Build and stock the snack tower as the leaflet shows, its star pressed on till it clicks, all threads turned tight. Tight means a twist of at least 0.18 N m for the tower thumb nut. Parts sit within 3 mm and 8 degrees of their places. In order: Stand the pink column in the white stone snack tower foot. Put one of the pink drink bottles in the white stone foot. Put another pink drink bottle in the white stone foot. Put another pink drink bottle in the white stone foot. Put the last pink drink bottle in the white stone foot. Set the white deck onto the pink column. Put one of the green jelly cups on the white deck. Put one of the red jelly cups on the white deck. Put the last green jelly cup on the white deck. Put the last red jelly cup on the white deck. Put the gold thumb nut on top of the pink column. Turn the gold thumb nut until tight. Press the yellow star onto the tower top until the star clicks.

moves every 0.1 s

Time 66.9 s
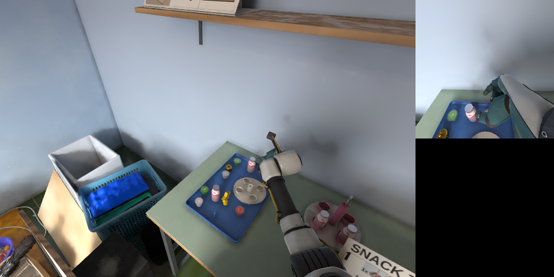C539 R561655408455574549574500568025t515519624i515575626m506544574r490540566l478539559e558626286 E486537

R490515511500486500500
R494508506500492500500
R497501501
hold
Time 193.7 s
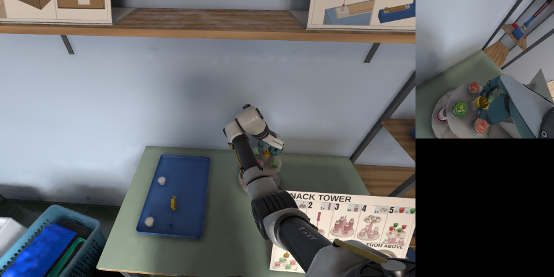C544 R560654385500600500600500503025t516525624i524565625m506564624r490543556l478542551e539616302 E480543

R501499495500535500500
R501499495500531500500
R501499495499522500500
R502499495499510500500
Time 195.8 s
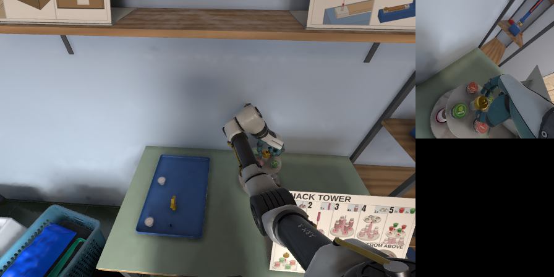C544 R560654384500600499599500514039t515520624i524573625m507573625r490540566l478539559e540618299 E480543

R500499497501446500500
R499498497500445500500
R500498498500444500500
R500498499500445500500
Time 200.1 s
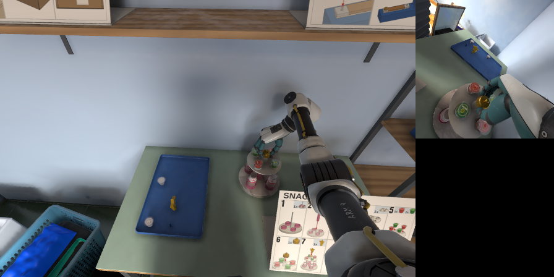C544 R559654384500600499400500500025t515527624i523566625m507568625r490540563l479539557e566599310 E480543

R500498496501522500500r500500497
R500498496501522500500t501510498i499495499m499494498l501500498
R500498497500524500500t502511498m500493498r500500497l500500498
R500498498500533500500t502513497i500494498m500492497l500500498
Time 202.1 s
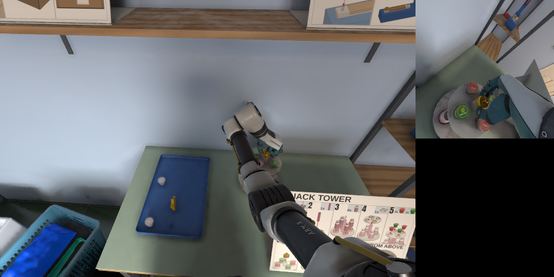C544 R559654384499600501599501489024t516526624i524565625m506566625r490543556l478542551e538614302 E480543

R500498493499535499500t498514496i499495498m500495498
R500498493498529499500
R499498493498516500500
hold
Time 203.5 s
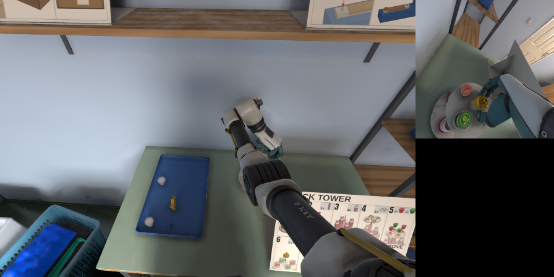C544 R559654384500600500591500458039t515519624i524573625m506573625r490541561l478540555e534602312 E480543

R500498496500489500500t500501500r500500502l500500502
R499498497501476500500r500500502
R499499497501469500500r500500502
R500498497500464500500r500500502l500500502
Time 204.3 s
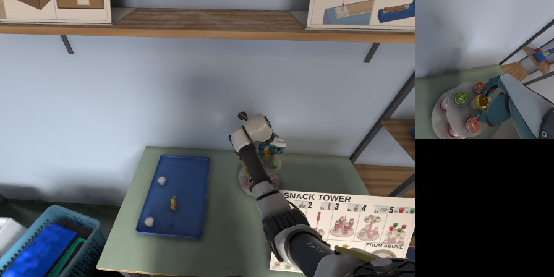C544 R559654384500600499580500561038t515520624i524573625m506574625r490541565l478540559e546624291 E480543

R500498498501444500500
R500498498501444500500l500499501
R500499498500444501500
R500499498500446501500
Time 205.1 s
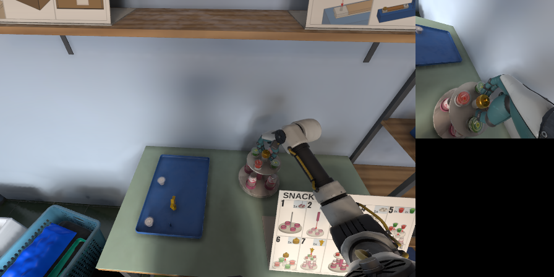C544 R559655384501600500443501582038t515520624i524573625m506574625r490540566l478539560e582616284 E480543

R501497498500455501500
R501497498500455501500
R500497498499456501500
R499497497499464501500
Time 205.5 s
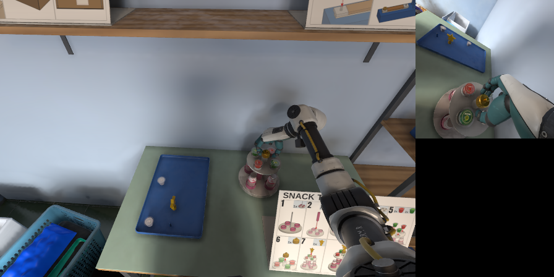C544 R559654384500600500405501532038t515520624i524573625m506574625r490540566l478539560e577608296 E480543

R498497496500472501500
R499498496500477500500
R500497496500478500500
R499497495500480500500
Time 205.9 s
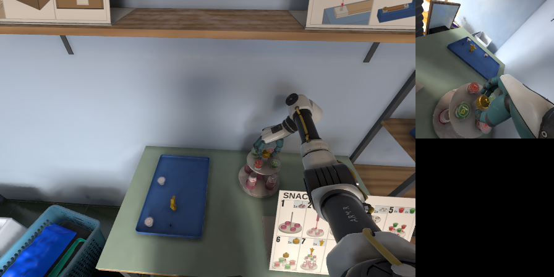C544 R559654384499600500400499498038t515520624i524573625m506574625r490540566l478539560e568601308 E480543

R498497494500488500500
hold
R500497494500500499500
hold
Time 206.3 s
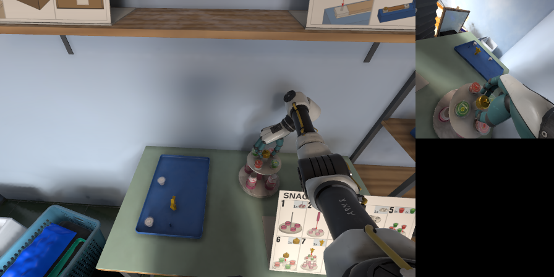C544 R559654384500600499400500491038t515520624i524573625m506574625r490540566l478539560e565596312 E480543

R498497494
hold
hold
Rt500505500i499496500m500495500
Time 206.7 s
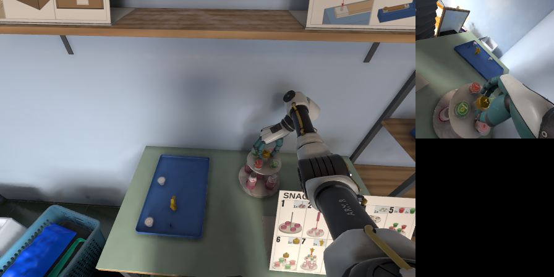C544 R559654384500600499400500491038t515520624i524573625m506574625r490540566l478539560e564597312 E480543

hold
hold
Rt500504500i500497500m500495500
Rt500504500i500497500m500501500
Ri500497500m500501500
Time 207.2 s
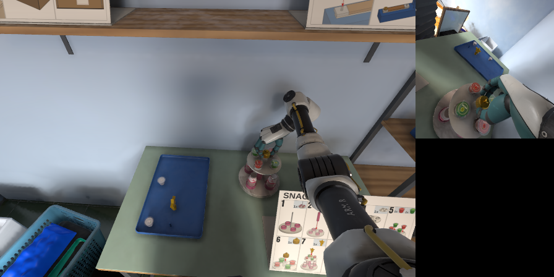C544 R559654384500600499400500491028t515526625i523568625m506569626r490540566l478539560e565597312 E480543

Rt500499500i500497501m500501500
Ri500496501
Rt500505499i500499500m500497499
Rt501511497i499497498m500495498r500500498l501501498
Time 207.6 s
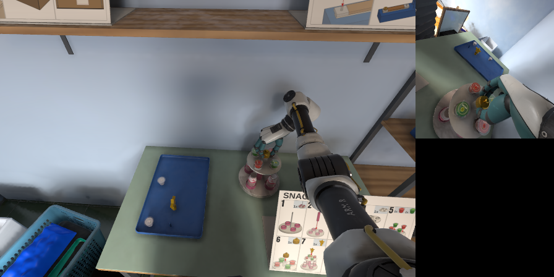C544 R559654384500600499400500491028t515525625i524566626m506570625r490540566l478539560e565597312 E480543

R499498495500502500500t501512497r500500497
R500498495501510500500t500509498l501501497
R499497495501518500500t500509498i500496499r500500497l501500497
R499497496501522500500m500495499r500500497
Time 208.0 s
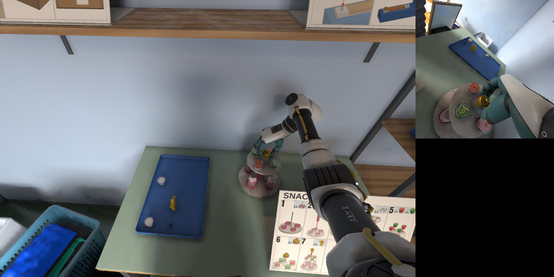C544 R559654384500600500400500504026t514528624i523567625m506570625r490540563l479540557e569602307 E480543

R499498497500522500500t502511498i500495499m500494499l500500498
R500498498500524500500i499495499r500500497l500500498
R500498498501532500500t502512497m499493498l500500498
R500498497501541500500r500501497l500501498
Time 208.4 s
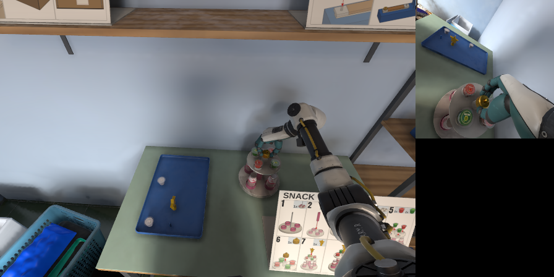C544 R559654384500600499409501541025t516528624i524567625m507569625r490540559l479540554e578609296 E480543

R500498497501545500500t501512497i499494499l500501498
R500499498500545500500t501513496i499493498m500493497l500501498
R500499498500546500500m500492497r499501499
R500498498500546500500t501512497r499501499l500501499
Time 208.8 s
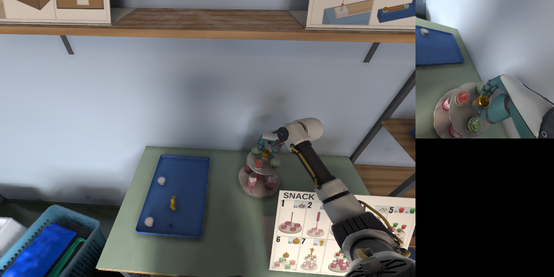C544 R559654384500600499453501588024t516529624i524567625m506569625r490541557l479541552e582616283 E480543

R501498498501548500500l500501499
R501498498501552500500
R501498498500554499500t500512497r500501499
R501499498499556499500
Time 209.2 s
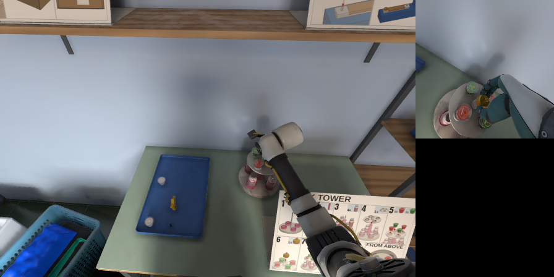C544 R559654384499600500524500597024t517529624i524568625m506569625r490542556l478542551e567626281 E480543

R502498498500556499500
R502498497500556499500
R502498497499555499500
R502498497499555499500t497513496m500494498r500501500
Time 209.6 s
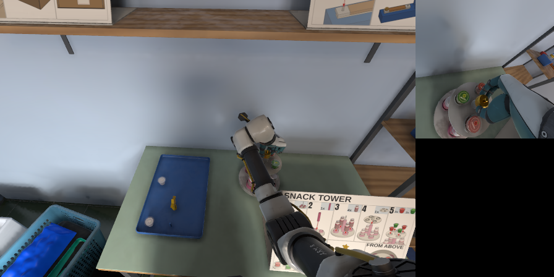C544 R559654384498600500587501549024t518528624i524567625m506568625r490542556l478542551e547624291 E480543

R502498496499554498500
R502498495499548498500
R502498495499539499500
R502498494499534500500
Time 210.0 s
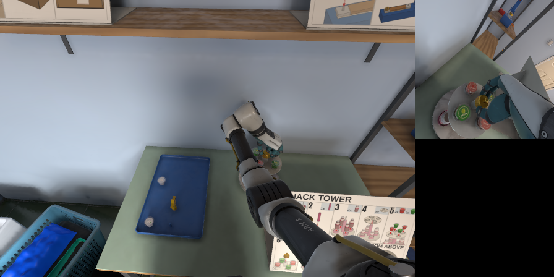C544 R559654384500600500598500483024t517528624i524566625m506567624r490543556l478542551e536611305 E480543

R502498493500528500500
R502498492500516500500
hold
Rt497515496i499495499m500496499
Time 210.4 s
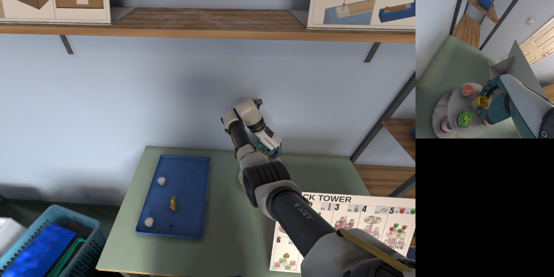C544 R559654384500600501591500458024t517527624i524566625m506567624r490543556l478542551e534603311 E480543

hold
Rt498509498i499497500m500498500
Rt500501500i500499500m500499500
Rt500498500i500502500m500502500
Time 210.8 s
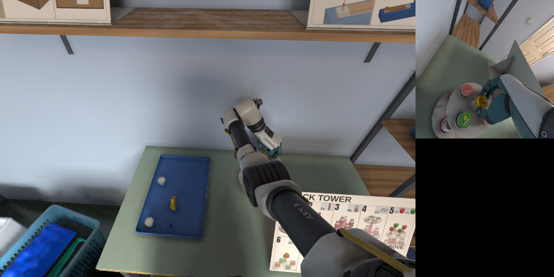C544 R559654384500600500590500457026t517525625i525567625m506567625r490543556l478542551e534603311 E480543

Rt500497500i500504500m500504500
Rt499495500i500506500m500506500r500499501l500499501
Rt499496499r500500503
Rt498496499i499503500r500498506l501498505
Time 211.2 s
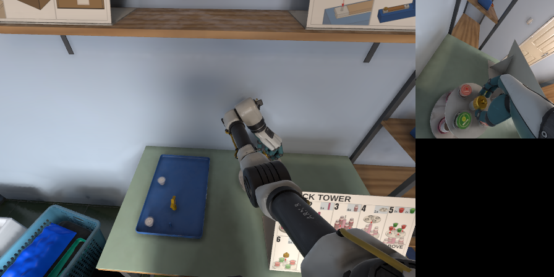C544 R559654384500600500591500458037t516520624i525573625m506572625r490543558l478541552e534603312 E480543

R500498497500500500500t499499500r500499504l501499503
R500497497500495500500t499500500m500501500r500497504l500500504
R499498497500483500500r500498504l500499504
R499499497500472500500
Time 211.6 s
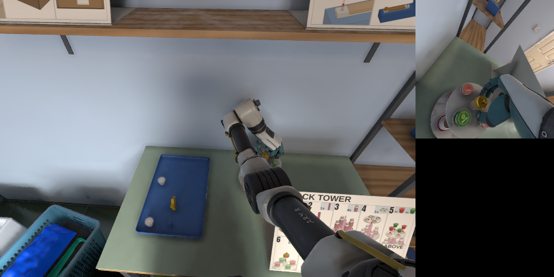C544 R559654384500600499596500473039t515520624i524573625m506573625r490539564l478539557e535606309 E480543

R500499497500467500500l501499503
R500498498501460500500r500501501
R500499498501452500500r500501501
R500499498500447500500
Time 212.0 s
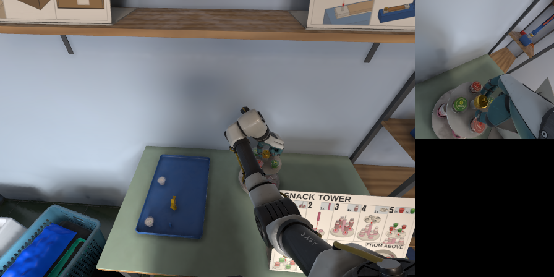C544 R559654384500600500594500535039t515520624i524573625m506573625r490540566l479539559e542621296 E480543

R500499498500446500500
R500499498500445500500
R500499498501444500500
R500498498501445500500
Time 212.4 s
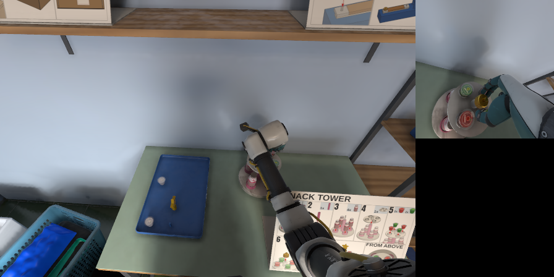C544 R559655384501600500540500592039t515520624i524573625m506573625r490540566l479539559e559627284 E480543

R500498498500444501500
R500498498500447501500
R500499498500450501500
R500498498500452501500
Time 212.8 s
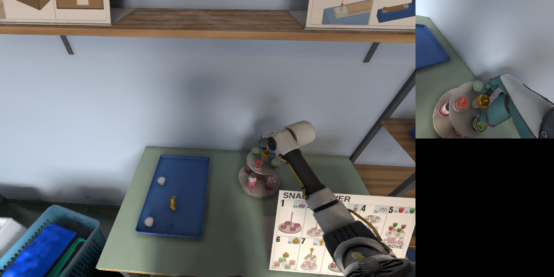C544 R558655384501600500465501594039t515520624i524573625m506573625r490540566l479539559e578620281 E480543

R500498499500455501500
R501498499500455501500
R501498498499455501500
R501497498499454501500
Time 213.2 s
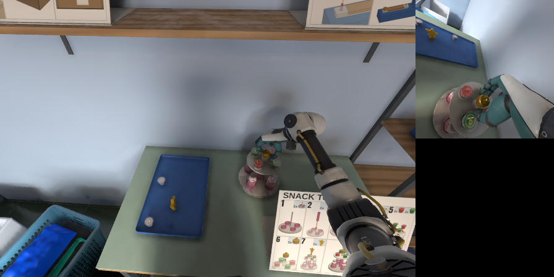C544 R559655384501600500415501552039t515520624i524573625m506573625r490540566l479539559e581611291 E480543

R499497497500460501500
R498497496500470501500
R499497496500477501500
R500497496500479500500
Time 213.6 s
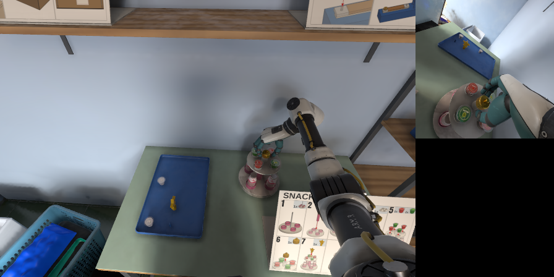C544 R559654384500600500401500511039t515520624i524573625m506573625r490540566l479539559e572604303 E480543

R499498496500479500500
R498498495500483500500
R497497494500490500500
hold
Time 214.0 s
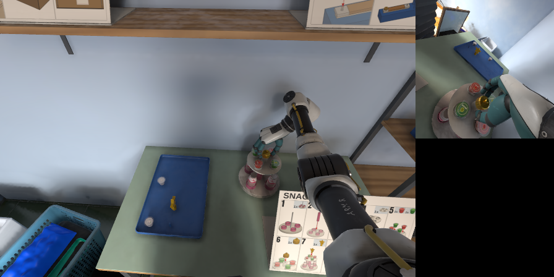C544 R559655384499600499400499490039t515520624i524573625m506573625r490540566l479539559e564596312 E480543

hold
hold
R499497494
Rt500505500i500495500m500496500
hold
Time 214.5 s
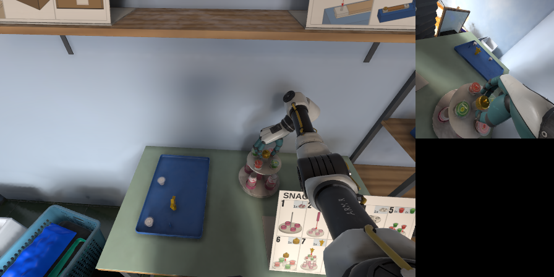C544 R559655384500600499400499491037t515520624i524572625m506573625r490540566l479539559e564596312 E480543

Ri500495500
Rt500504500i500495500m500496500
Rt500504500i500495500m500496500
Ri500495500
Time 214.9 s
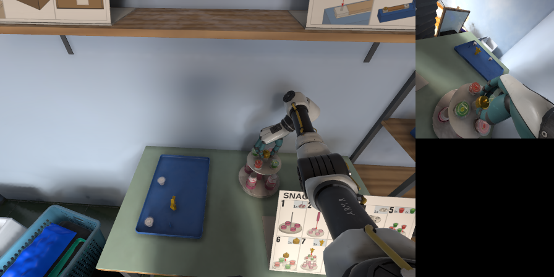C544 R559655384500600499400499491027t515525624i524566626m506568625r490540566l479539559e564596312 E480543

Rt500502500i500498500m500499500
Rt501508498i499497499m500498499r500500498l500500499
Rt501513497i499494498m500495498r500500497l500500497
Rt501514496l501500497
R499497494500502500500t501515496i499492498m500493498r500500497
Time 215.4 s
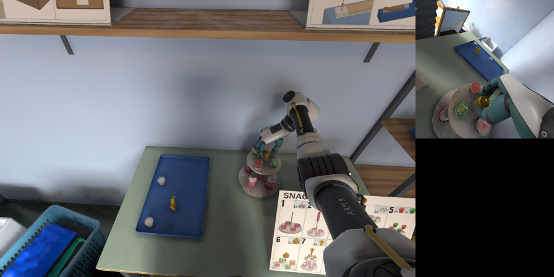C544 R559655384500600499400499491025t515527624i524565626m506568625r490540563l479539557e564596312 E480543

R499498495500509499500r500500497l501501497
R499498495501516499500t501514497
R499498495501520500500r500500497
R500498496501521500500r500501497l500500498
